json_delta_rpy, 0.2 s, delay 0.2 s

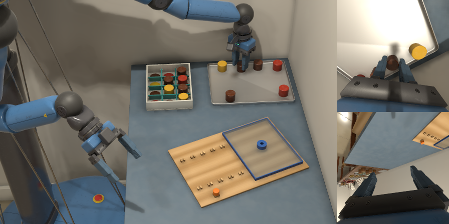R 405 -289 225, 72 -26 -64, 35 94 0, 94. L 624 454 38, 0 0 -100, -86 51 0, 35. Base. Camera 798 -1248 1358, -20 71 -68, 97 23 -4

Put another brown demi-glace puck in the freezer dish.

{"left": {"position": {"x": -3.5, "y": -1.2, "z": 23.5}, "rotation": {"roll": 0.0, "pitch": 0.0, "yaw": 1.0}, "grip": 0.35}}
